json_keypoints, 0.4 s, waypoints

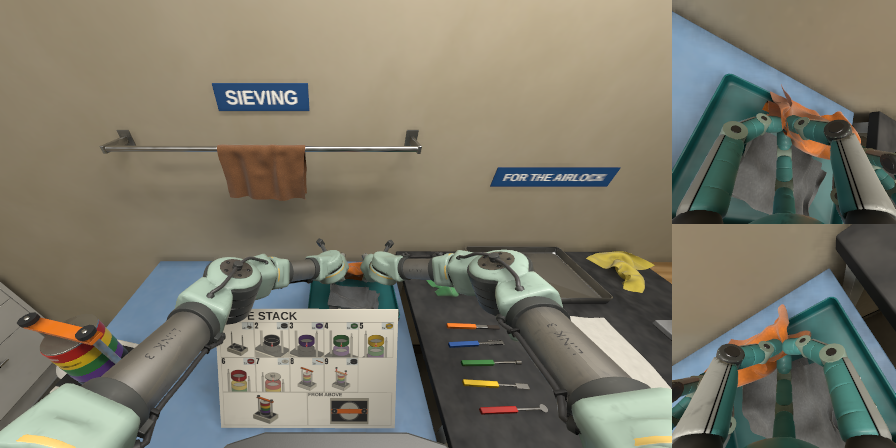R 732 -121 901, 68 5 -73, -62 -48 -62, 3, tips 0 -11 144, 8 2 143, -8 5 144. L 734 -2 903, 68 -8 -73, 60 -52 62, 2, tips 0 10 144, 7 -4 143, -8 -4 143. Base. Head 0 36. Camera 116 -1 1551, 81 0 -59, 0 -100 0
{"right": {"points": [650.1, -126.7, 988.8, 739.3, -115.8, 908.4, 725.0, -126.8, 894.3], "thumb": [0.0, -10.5, 144.1], "index": [8.4, 1.6, 142.7], "middle": [-7.9, 4.8, 143.7]}, "left": {"points": [652.4, 8.0, 990.5, 740.6, -7.9, 910.0, 727.3, 3.6, 896.3], "thumb": [0.0, 10.2, 143.6], "index": [6.9, -4.4, 142.8], "middle": [-8.0, -4.1, 143.2]}, "base": [0.0, 0.0, 0.000], "head": [0.001, 0.627]}

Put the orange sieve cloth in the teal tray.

{"right": {"points": [633.6, -126.7, 986.3, 719.6, -116.4, 902.6, 706.7, -126.0, 890.7], "thumb": [0.0, 1.0, 137.9], "index": [-6.7, -4.3, 133.6], "middle": [6.8, -4.0, 133.8]}, "left": {"points": [637.6, 9.2, 988.3, 722.0, -6.2, 903.9, 709.7, 4.1, 892.0], "thumb": [0.0, -0.6, 137.5], "index": [-7.0, 3.5, 133.5], "middle": [6.8, 3.6, 133.8]}, "base": [0.0, 0.1, 0.000], "head": [0.001, 0.625]}
